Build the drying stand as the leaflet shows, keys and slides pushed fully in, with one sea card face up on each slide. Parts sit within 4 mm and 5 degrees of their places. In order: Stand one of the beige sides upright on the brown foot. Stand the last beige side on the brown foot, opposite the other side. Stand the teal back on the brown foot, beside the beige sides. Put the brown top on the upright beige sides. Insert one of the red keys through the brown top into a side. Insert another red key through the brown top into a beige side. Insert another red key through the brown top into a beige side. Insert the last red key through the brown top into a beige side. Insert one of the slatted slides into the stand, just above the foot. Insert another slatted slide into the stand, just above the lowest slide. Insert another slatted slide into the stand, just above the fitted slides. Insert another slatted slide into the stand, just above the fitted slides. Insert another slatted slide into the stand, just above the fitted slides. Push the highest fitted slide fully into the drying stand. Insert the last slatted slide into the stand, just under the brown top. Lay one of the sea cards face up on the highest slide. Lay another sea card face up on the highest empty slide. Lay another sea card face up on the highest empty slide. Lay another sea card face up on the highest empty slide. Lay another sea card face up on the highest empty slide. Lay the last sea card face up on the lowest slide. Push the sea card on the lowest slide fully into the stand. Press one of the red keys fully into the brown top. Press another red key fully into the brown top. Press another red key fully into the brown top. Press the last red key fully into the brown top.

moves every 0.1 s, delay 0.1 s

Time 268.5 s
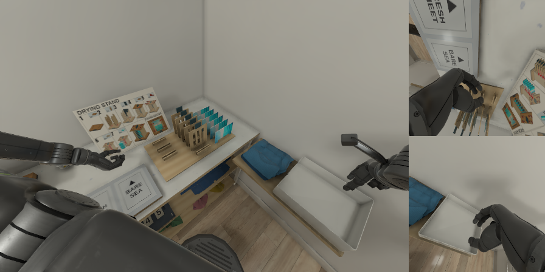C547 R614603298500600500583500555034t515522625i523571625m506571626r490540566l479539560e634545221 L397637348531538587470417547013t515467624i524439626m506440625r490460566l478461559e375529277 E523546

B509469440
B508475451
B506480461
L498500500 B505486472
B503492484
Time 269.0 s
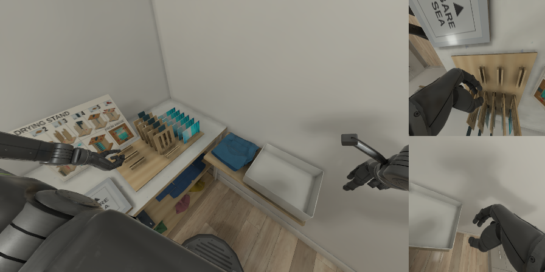C547 R614603298500600500583500555034t515522625i523571625m506571626r490540566l479539560e635545217 L397637348531538587470417546013t515467624i524439626m506440625r490460566l478461559e378529281 E523546

hold
hold
hold
hold
hold
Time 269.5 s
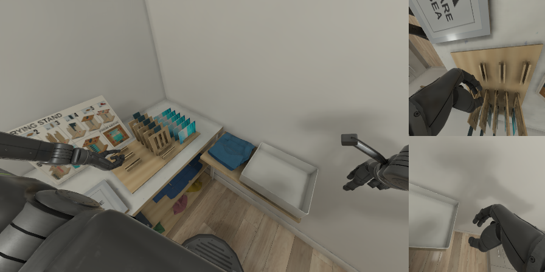C547 R614603298500600500583500555034t515522625i523571625m506571626r490540566l479539560e636545217 L397637348531537587470417546013t515467624i524439626m506440625r490460566l478461559e379529281 E523546

hold
hold
hold
hold
L501503503498499498500t500506501i500494500m500494500
L503507506495498496500t500508501i500492500m500491500
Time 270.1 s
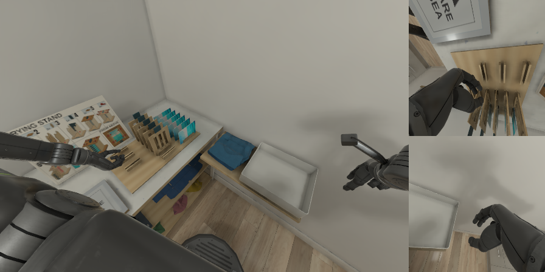C547 R614603298500600500583500555034t515522625i523571625m506571626r490540566l479539560e636545218 L397637348531537587470417547013t515467624i524439626m506440625r490460566l478461559e379529281 E523546

L505511510492496494500t500508500
L507511513490495491500
L509507515488494489500
L512500516487493489500
L514491517487493490500
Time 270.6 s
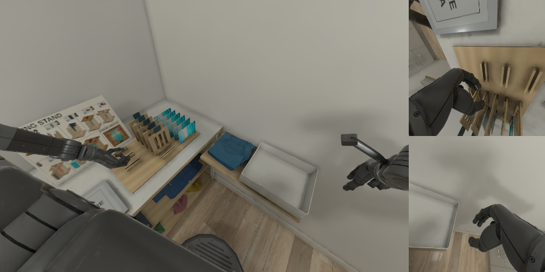C547 R614603298500600500583500555034t515522625i523571625m506571626r490540566l479539560e636545217 L400642354531547583454431556030t515476624i524431626m506431626r490460566l478461559e381534290 E523546

L516482516486493490500
L519473516485493490500
L522467516485493490500
L525461516485494490500
L527458516485494491500e523475516
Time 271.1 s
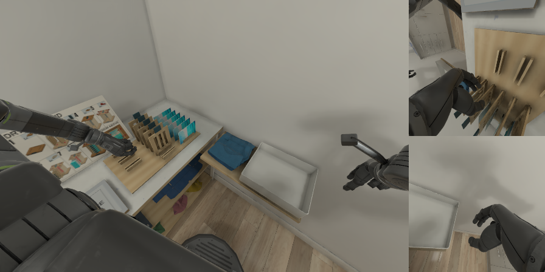C547 R614603298500600500583500555034t515522625i523571625m506571626r490540566l479539560e636545217 L409631362531562573437456564030t515476624i524431626m506431626r490460566l478461559e388527297 E523546

L531460517484494493500
L533464517483494494500
L535470518482494495500
L534477518483494496500
L533485517484494497500
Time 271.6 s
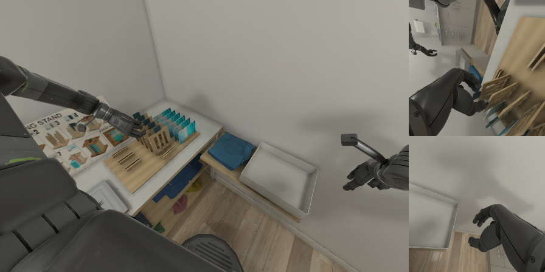C547 R614603298500600500583500555034t515522625i523571625m506571626r490540566l479539560e636545217 L423615370532576557427481565030t515476624i524431626m506431626r490460566l478461559e399519306 E523546

L530490515486495498500
L524494512489496498500
L517496508492497499500
L509498504496498499500
hold
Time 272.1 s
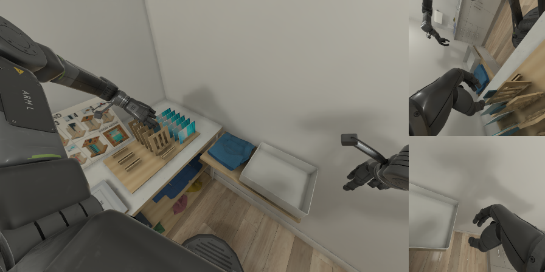C547 R614603298500600500583500555034t515522625i523571625m506571626r490540566l479539560e636545217 L438611376530587539421500561030t515476624i524431626m506431626r490460566l478461559e411519316 E523546

hold
hold
hold
hold
hold
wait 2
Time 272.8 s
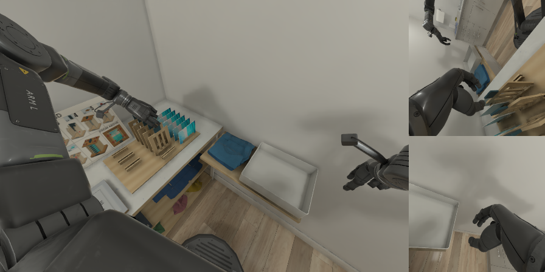C547 R614603298500600500583500555034t515522625i523571625m506571626r490540566l479539560e636545217 L438611377531587540421500561030t515476624i524431626m506431626r490460566l478461559e411519316 E523546

L499499498
hold
L499498499
hold
hold
L500504499t500497500i500504500m500503500e504501503
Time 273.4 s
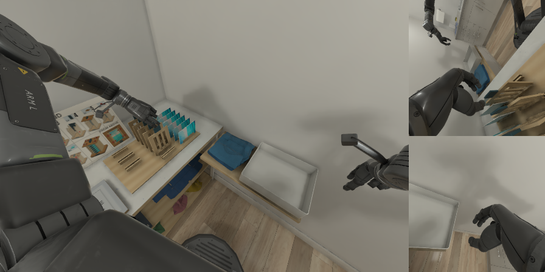C547 R614603298500600500583500555034t515522625i523571625m506571626r490540566l479539560e636545217 L437610377531587540421500561030t515476624i524431626m506431626r490460566l478461559e411519316 E523546

L501510499500500501500t500495500i500506500m500505500e504504505
L501517500i500506500m500505500e502510507
L501520500t500496500i500506500m500506500
L500518499t500496500i500506500m500506500
L500512499i500506500m500506500
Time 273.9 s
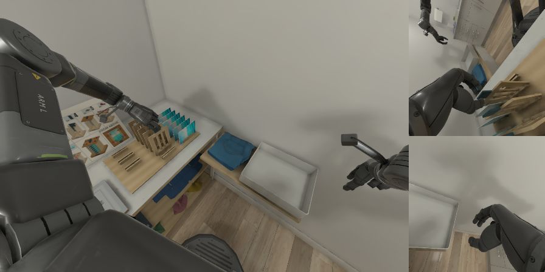C547 R614603298500600500583500555034t515522625i523571625m506571626r490540566l479539560e636545217 L438618377530587539421500561018t515471624i524438626m506437626r490460566l478461559e412523319 E523546

L499506499t500496500i500507499m500506499
Lt500496500i500507499m500506499
Lt500496500i500506500m500505500
Lt500496500m500504500
Lt499500500i499500500m500504500
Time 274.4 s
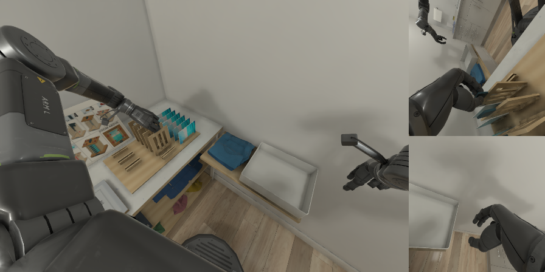C547 R614603298500600500583500555034t515522625i523571625m506571626r490540566l479539560e636545217 L437621377530587540421500561004t515466624i524447626m506446625r490460566l478461559e411525320 E523546

Lt501493498i498504498m500502499r500500499
Lt502485495i498507497m500505497r500500497l500500497
Lt502479491i498510495m499507495l501500497
Lt502480492r500500497
Li497511496m499509496r500500497l501499498
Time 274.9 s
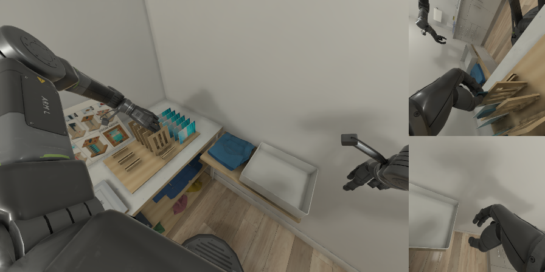C547 R614603298500600500583500555034t515522625i523571625m506571626r490540566l479539560e636545217 L437621377530587539421500561000t515463624i524448625m506448624r490460563l479461557e411525320 E523546

Ll501499498
Lr500500497l500500498
L500497499i497511495r500499497l500500498
L500490499
L501481499m500508495r500499497l500499498
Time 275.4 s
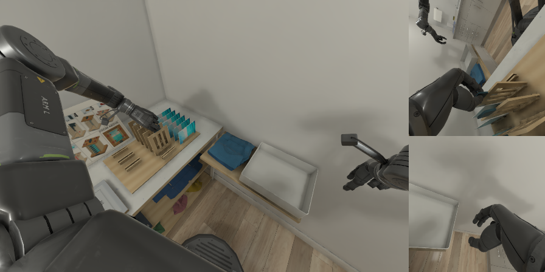C547 R614603298500600500583500555034t515522625i523571625m506571626r490540566l479539560e636545217 L437620377530587539421500561000t515463624i524449625m506449625r490460559l479460554e411525320 E523546

L501472499
L500469497
L500476494500500499500t502480493m499507496r500499499l500499498
L500487490501500497500e495491491
L501495480502500493500e485494485
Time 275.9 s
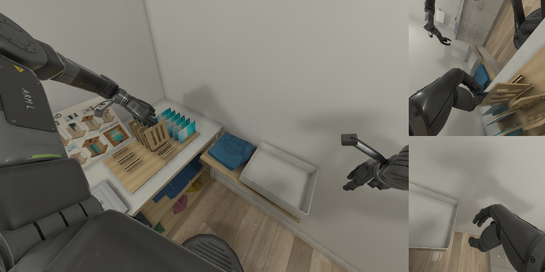C547 R614603298500600500583500555034t515522625i523571625m506571626r490540566l479539560e636545217 L438608375531586540421501561000t515463624i524449625m506448625r490459557l478458551e410517315 E523546

L503498470502500491500m499509496r500499499e478494479
L511497464501500496500e487485479
L519495465499500503500
L521491473498500507500e509475486
L518490482498500507500e507482489
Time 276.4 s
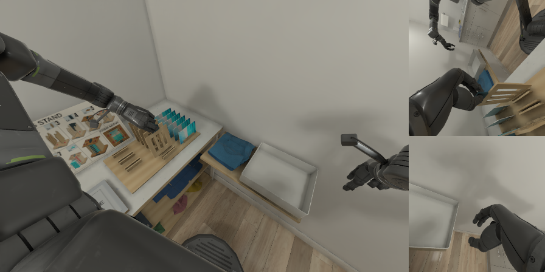C547 R614603298500600500583500555034t515522625i523571625m506571626r490540566l479539560e636545217 L444607361535584541421503561000t515463624i524449625m505448625r490458556l478458551e406512307 E523546

L510493491499500505500e504490494
Le502496498
L499499500499500500500
hold
hold
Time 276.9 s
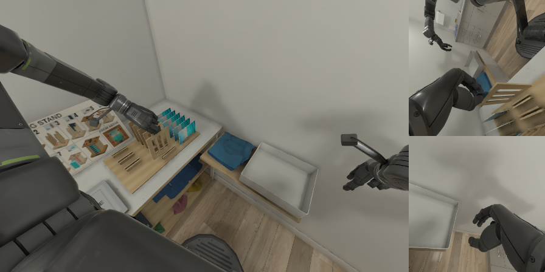C547 R614603298500600500583500555034t515522625i523571625m506571626r490540566l479539560e636545217 L446605358530587540420500560000t515463624i524449625m505448625r490458556l478458551e408506304 E523546

L501499499
hold
L501499499
L502499499
hold
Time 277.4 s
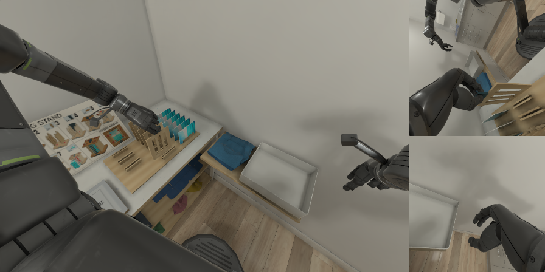C547 R614603298500600500583500555034t515522625i523571625m506571626r490540566l479539560e636545217 L446605358530587539420500561000t515463624i524449625m505448625r490458556l478458551e408506304 E523546

hold
L500499500
hold
B500502503
B499507513
B497515528
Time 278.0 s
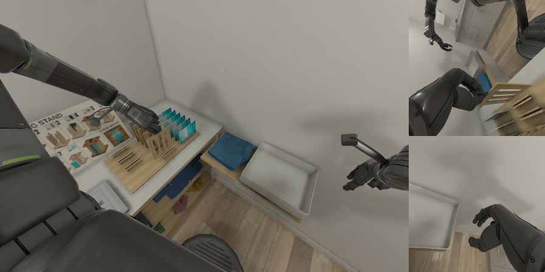C547 R614603298500600500583500555034t515522625i523571625m506571626r490540566l479539560e635545217 L447605358530587539420500561000t515463624i524449625m505448625r490458556l478458551e407506304 E523546

B495523544
B494530556
B493536566
B491539572
B490541577
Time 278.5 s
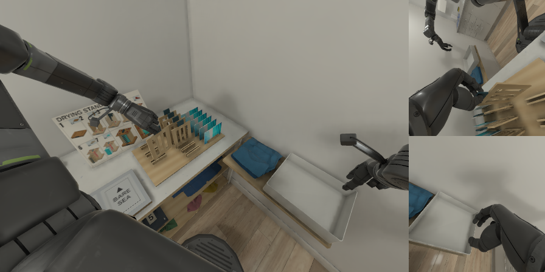C547 R613603298500600500583500555034t515522625i523571625m506571626r490540566l479539560e637544213 L446605358530587539420500560000t515463624i524449625m505448625r490458556l478458551e411507306 E523546

B491541576
B492539572
B492535566
B493530556
B495524545
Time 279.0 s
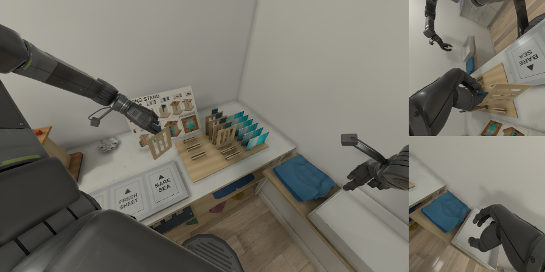C547 R614603298500600500583500555034t515522625i523571625m506571626r490540566l479539560e637545217 L447605358530587539420500561000t515463624i524449625m505448625r490458556l478458551e409506303 E523546

B497516531
B499508516
hold
hold
hold
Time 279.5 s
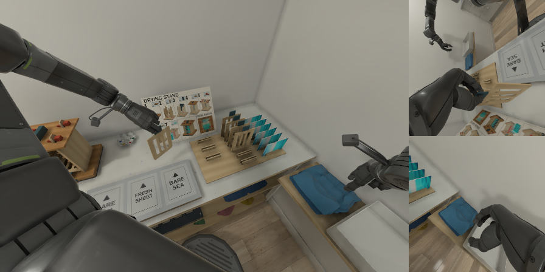C547 R614603298500600500583500555034t515522625i523571625m506571626r490540566l479539560e636545217 L448605358530587540420500561000t515463624i524449625m505448625r490458556l478458551e408506304 E523546

hold
hold
hold
Lt501481492m500509494r499499500
hold
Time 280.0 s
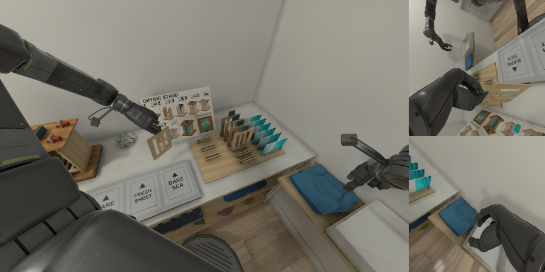C547 R614603298500600500583500555034t515522625i523571625m506571626r490540566l479539560e636545217 L447605358530587539420500561000t515463624i524449625m505448625r490458556l478458551e408506304 E523546

hold
hold
hold
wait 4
L499499499
hold
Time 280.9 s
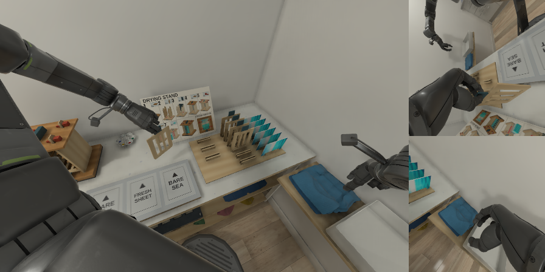C547 R614603298500600500583500555034t515522625i523571625m506571626r490540566l479539560e636545217 L447605358530587539420500561000t514463624i524449625m505448624r489457556l478458551e408506304 E523546

hold
hold
L500501499502501498500
L501503499504501495500
L501506498507502491500
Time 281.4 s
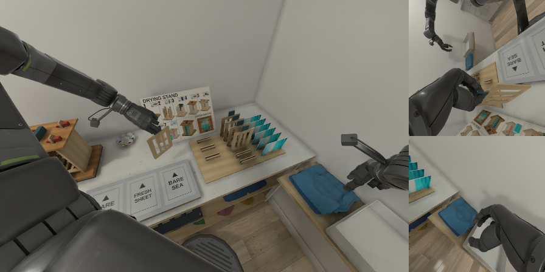C547 R614603298500600500583500555034t515522625i523571625m506571626r490540566l479539560e636545217 L447606358533585541421501561000t514463624i524449625m505448624r489457556l478458551e405508303 E523546

L502509497509503487500
L501511496511504485500
L501511497511504484500
L502510498512504484500
L503511498512504484500
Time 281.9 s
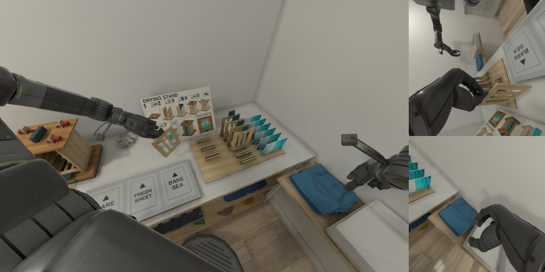C547 R614603298500600500583500555034t515522625i523571625m506571626r490540566l479539560e636545217 L448610357553567551426508566000t514463624i524449625m505448625r489457556l478458551e392521300 E523546

L503511498511504484500
L502510499511504484500
L502510499511504484500
L502510499511504483500
L501509499510504483500
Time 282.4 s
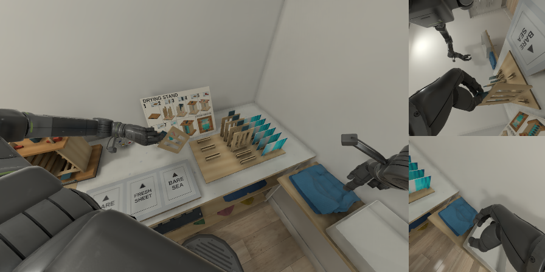C547 R614603298500600500583500555034t515522625i523571625m506571626r490540566l479539560e636545217 L450615357574534558435515575000t514463624i524449625m505448625r489457556l478458551e379551293 E523546

L499508500510504484500
L500508500511504484500
L501508499511504484500
L501508497511503484500
L499508496511502484500
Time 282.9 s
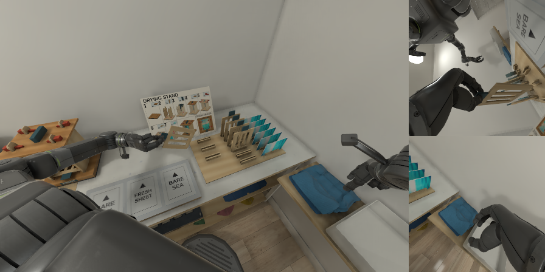C547 R614603298500600500583500555034t515522625i523571625m506571626r490540566l479539560e636545217 L450618357583504556444517581000t514463624i524449625m505448625r489457556l478458551e380580286 E523546

L495508490513501486500t503481493i497511495m500509495
L490508482515498489500
L482508472515494496500
L477509464514490502500e481485465
L475508463512489507500e480480459
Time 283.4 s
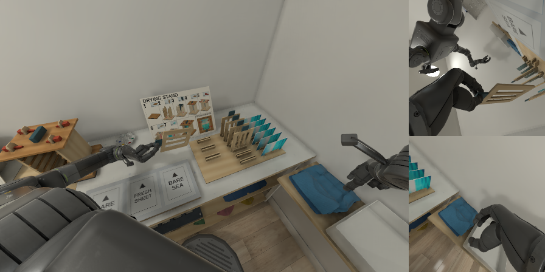C547 R614603298500600500583500555034t515522625i523571625m506571626r490540566l479539560e636545217 L444622348579477557443506582000t515463624i525450625m507447625r489457556l478458551e382592279 E523546

L474509464510489510500e484484454
L473509466509489512500e487483451
L471509467508489513500e494492444
L470508468508489514500e503503437
L468508468508489515500e511510434
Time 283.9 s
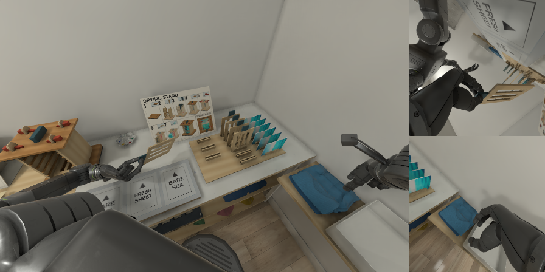C547 R614603298500600500583500555034t515522625i523571625m506571626r490540566l479539560e636545218 L428627329570482569429477566000t515463624i525450625m507447625r489457556l478458551e376585248 E523546

L468507469507489515500e517512438
L467507471506489515500e523513443
L466507472506490516500e527515449
L465507472506490516500e530517455
L465507473506491516500e532519462
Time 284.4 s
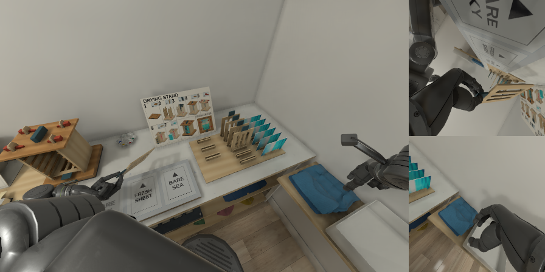C546 R614603298500600501583500555034t515522625i523571625m506571626r490540566l479539560e636545218 L412631315561491579428452550000t515463624i525450625m507448625r489457556l478458551e384590224 E523546

L464506474506491516500e533520469
L462506475506491517500e533522476
L462506476505491517500t504480492e532523483
L461506476505491517500e530523490
L461505477505491517500e522514492
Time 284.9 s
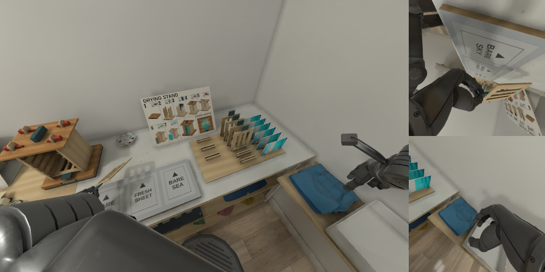C546 R614603298500600500583500555034t515522625i523571625m506571626r490540566l479539560e636545218 L392635301548499588439428533000t515463624i525450625m507448625r489457556l478458551e401600209 E523546

L460505478505492517500e512503491
L459504479504492518500e506497491
L457504479504492518500
L457503479504492518500
L457503480504492518500
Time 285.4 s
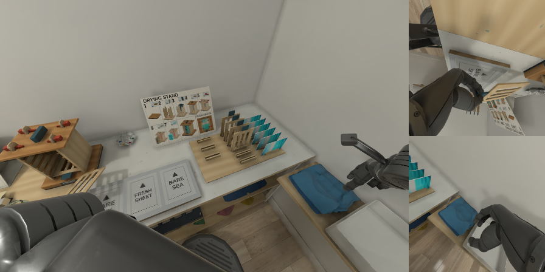C546 R614603298500600500583500555034t515522625i523571625m506571626r490540566l479539560e636545218 L369638289535505594461410519000t515463624i525450625m507448624r489457556l478458551e408602205 E523546

L457503481504492518500
L460502484503493517500
L464502488503494515500
L473501498502496510500m499508496
L482500509501497506500
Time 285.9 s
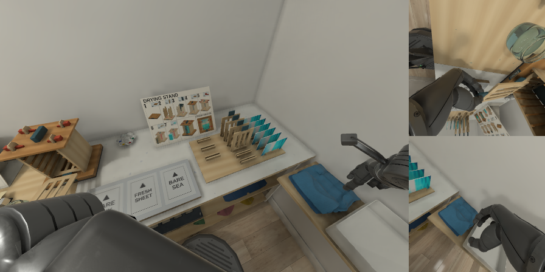C546 R614603298500600501583500555034t515522625i523571625m506571626r490540566l479539560e636545218 L347640280521507598488401510000t516464624i525450625m507448624r489457556l478458551e407601205 E523546

L491499511
hold
hold
hold
hold
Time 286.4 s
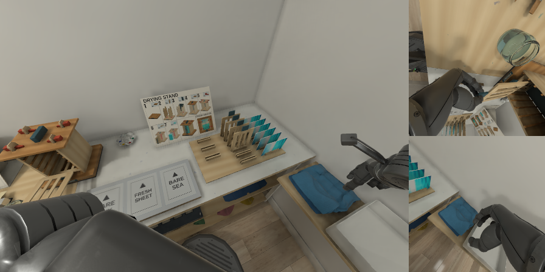C546 R614603298500600500583500555034t515522625i523571625m506571626r490540566l479539560e636545218 L345640283519508598490401510000t516464624i525450625m507448624r489457556l478458551e405602207 E523546

hold
L501499502
L501499503
hold
hold
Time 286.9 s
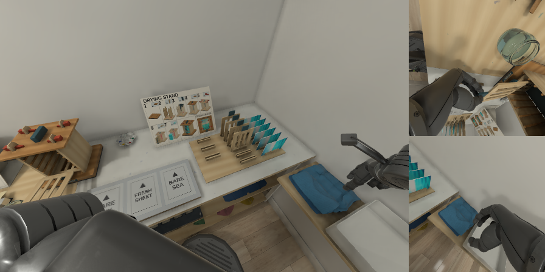C546 R614603298500600500583500555034t515522625i523571625m506571626r490540566l479539560e636545218 L345640283519508598490401510000t516464624i525450625m507448624r489457556l478458551e405602207 E523546

hold
Li496509496l501501502
hold
hold
Li497511496m499507497l501501501
hold
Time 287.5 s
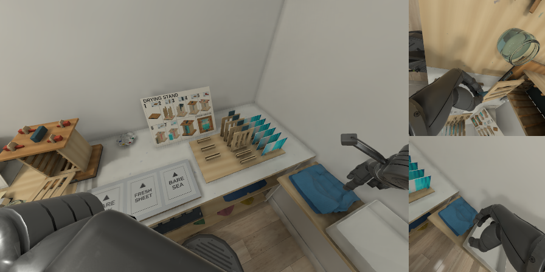C546 R614603298500600500583500555034t515522625i523571625m506571626r490540566l479539560e636545218 L345640283519508598490401510000t516463624i523448625m506448624r489457556l478459552e405602207 E523546

Ll501501501
hold
hold
hold
L500500503502499502500
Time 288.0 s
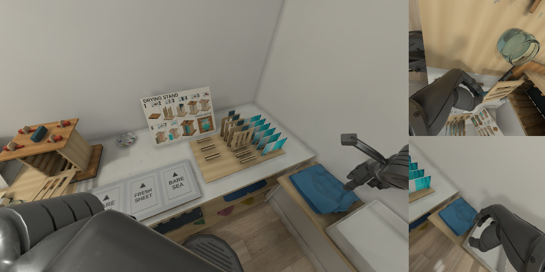C546 R614603298500600500583500555034t515522625i523571625m506571626r490540566l479539560e636545218 L345640283519508598490401510000t516463624i524449626m506448625r489457556l479460553e405602207 E523546

L500500505503498504500
L499500507503497504500
L498500509502498503500
L496501516502499502500
L493503523502499501500
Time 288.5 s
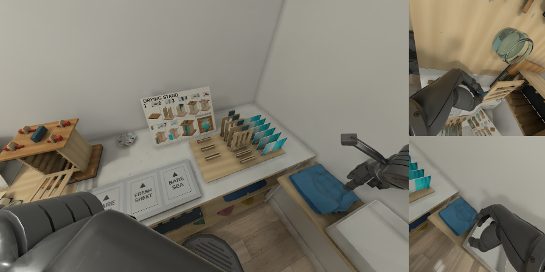C546 R614603298500600500583500555034t515522625i523571625m506571626r490540566l479539560e636545218 L344640287516505599495400506000t516463624i524449626m506448625r489457556l479460553e407604207 E523546

L490505531500499501500
L489507536498500502500e484505525
L488509539497501503500e482504528
L487510540495500503500e480501529
L487509540493500503500
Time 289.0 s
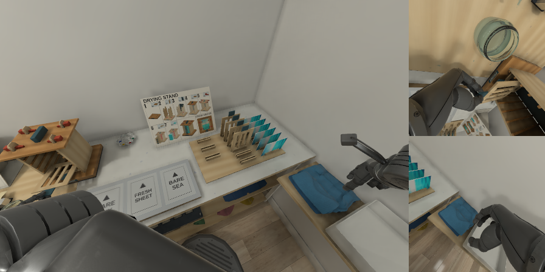C546 R614603298500600500583500555034t515522625i523571625m506571626r490540566l479539560e636545218 L337645305516508598499400509000t516463624i524449626m506448625r489457556l479460553e398606221 E523546

L488507540493500504500
L488506539493499504500
L489506537492499504500
L491505530494500504500
L494505522497500503500
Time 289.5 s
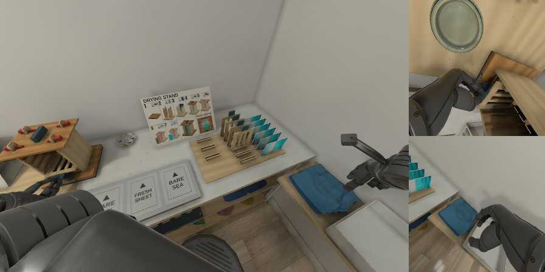C546 R614603298500600500583500555034t515522625i523571625m506571626r490540566l479539560e636545218 L331649323515520597504402520000t516463624i524448626m506448625r489457556l479460553e390604233 E523546

L498503511
L500500504
hold
hold
hold
L501499500499500500500
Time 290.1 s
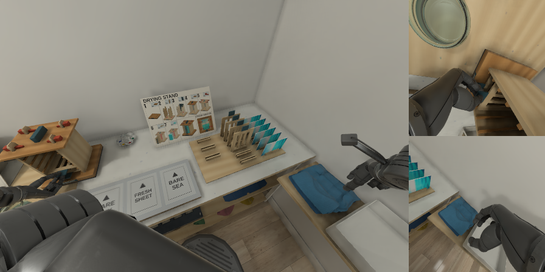C546 R614603298500600500583500555034t515522625i523571625m506571626r490540566l479539560e636545218 L330650327515522597506402521000t516463624i524448626m506448625r489457556l479460553e387603238 E523546

hold
hold
L501498501t502485494i498509496m500506497l500501501
L501497501t501495498i499503499m500502499
Lt500501500i500499500m500499500l500499500
Lt500501500l500499500
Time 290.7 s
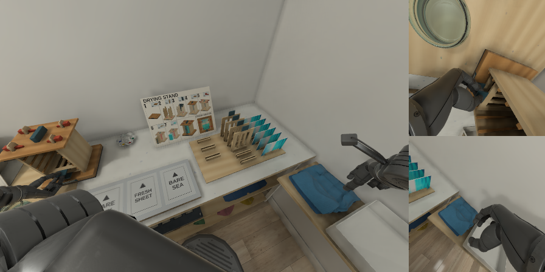C546 R614603298500600500583500555034t515522625i523571625m506571626r490540566l479539560e636545218 L330650326515522596506403522002t516463623i524447626m507447625r489457556l478461553e387602238 E523546

Lt500502500i500498500m500498500
Lt500502500i500498500m500498500
Lt500505500i500492500m500494499r500501501l501500501
Li500493499r500500503l501500502
Lt499502501i500495499m500496500r500501504
Lt499499501l501502503
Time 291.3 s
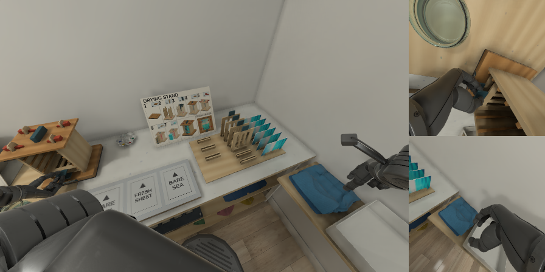C546 R614603298500600500583500555034t515522625i523571625m506571626r490540566l479539560e636545218 L330650327515522596506403522014t516469624i524440626m506441625r489457558l478460554e387602238 E523546

L501499499t499502501i500496500m500495501r501503504l501502503
L502499491t500507500i500492500m500489500r501502504
L503498482r500501504l501500502
L506498476m500494500r500500502
L509498476m500499500r500500502
